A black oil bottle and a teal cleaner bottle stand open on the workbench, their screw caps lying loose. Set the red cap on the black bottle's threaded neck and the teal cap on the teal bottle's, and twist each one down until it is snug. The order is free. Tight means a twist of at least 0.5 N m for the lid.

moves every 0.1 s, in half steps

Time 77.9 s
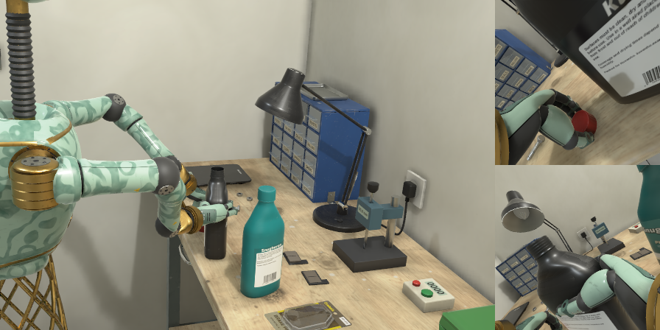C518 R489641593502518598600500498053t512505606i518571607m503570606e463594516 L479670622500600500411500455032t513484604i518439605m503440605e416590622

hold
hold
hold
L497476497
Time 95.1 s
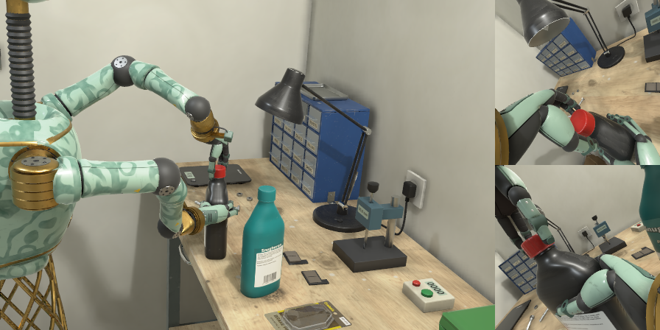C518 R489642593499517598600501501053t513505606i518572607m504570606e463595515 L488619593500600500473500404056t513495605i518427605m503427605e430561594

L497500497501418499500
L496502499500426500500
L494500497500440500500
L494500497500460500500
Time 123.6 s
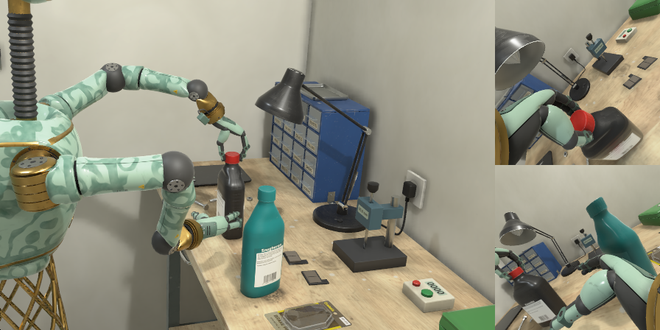C518 R489637566498518598600500502081t513489603i518589604m503589605e471584497 L496619620500600500404500470032t512482604i518438605m503438605e417570617

R497500497 L496494496
L496494493
hold
hold
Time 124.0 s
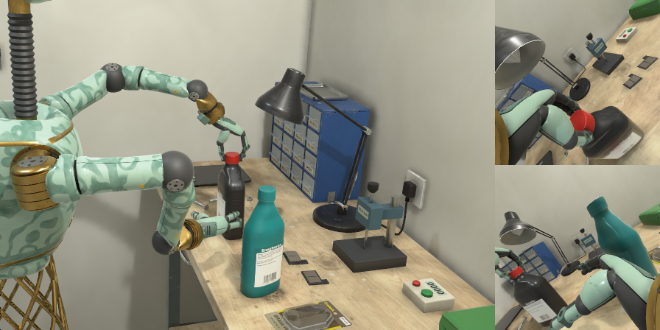C518 R490637566498518598600500502081t513489603i518589604m503589605e471585497 L496619621500600500405500470032t512482604i518438605m503438605e417570617

R496498496
Rt500501500i500499500m500499500 L493498496t502475492i499518495
R493494482 L494500497t501488498i500508499m500504499
R489490460 L494500497500500500500t500501500i500499500m500499500
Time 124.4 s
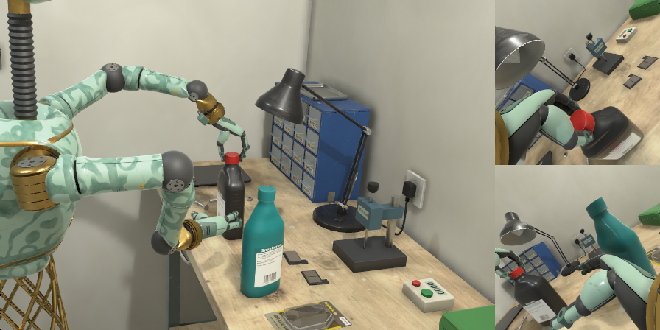C518 R489636565498518598600500502081t513490603i518588605m503589605e471584496 L496620621500600500405500470032t512483604i518438605m503438605e417570617

R475484446 L494500494t500502500i500498500m500498500
R456478442 Lt500502500i500497500m500497500
R453478453 L493486496t500503500i500497500m500496500
R462484467 L490466496t500510500i500491500m500491500
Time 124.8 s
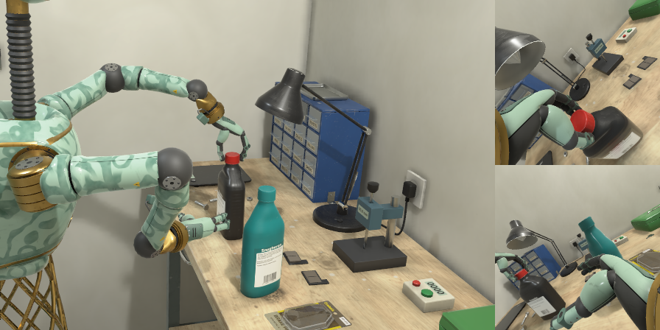C518 R482632554498518598600500502081t513490603i518588604m503589605e471580489 L496618620500600500404500470039t512485604i518434606m503434605e417570617

R475490480 L480456492t500512500i499486499m501486499
L466456483i499487499m500490500
L445464476i500496500m500497500
L428476470i500502500
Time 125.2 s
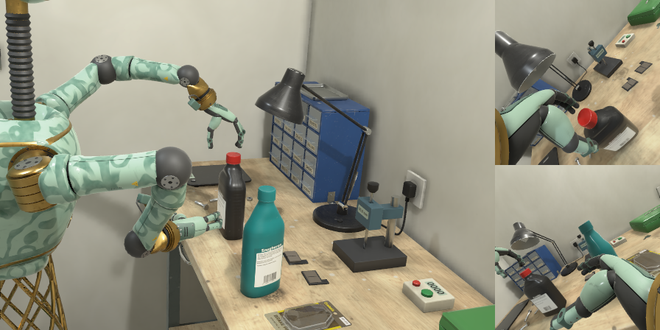C518 R479631551498518598600500502081t513490603i518588604m503589605e471579487 L489609617500600500404500470063t512497604i518420605m503422605e410565619

L424488472i500504500
L428496473
L442500479i500501500
L458500483
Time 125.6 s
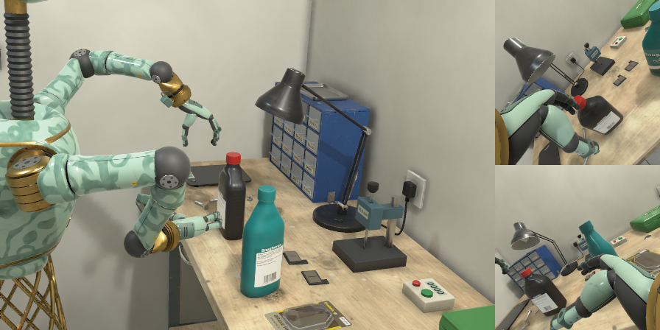C518 R479631552498518598600500502081t513490603i518588604m503589605e471579487 L474607612501600500404501470061t512497604i518424605m503424605e398563623

L475500489
hold
hold
L497500497
